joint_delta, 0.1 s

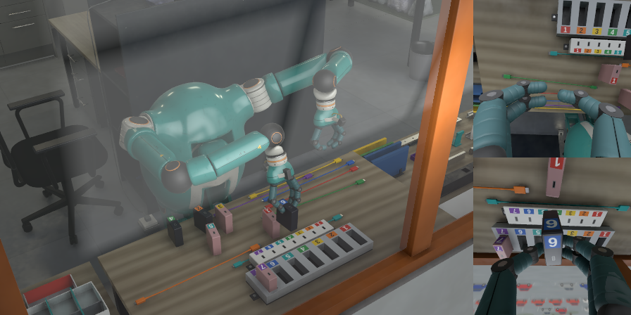R joints 103 28 -60 90 77 -99 -16, 493 49 173, 28 4 -96, -11 99 1, 22, tips 0 -18 145, 12 20 146, -12 20 146. L joints 113 91 -73 119 -70 93 -36, 400 283 246, 15 0 -99, 0 -100 0, 14, tips 0 16 130, 12 -15 131, -12 -15 131. Torso joints 467. Base. Camera 1554 -736 1233, -72 42 -55, 52 85 -4

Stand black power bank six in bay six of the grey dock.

R479550506489496506460485t500529485i500477490m500476490 Lt500500500i500501500m500501500 B500500500
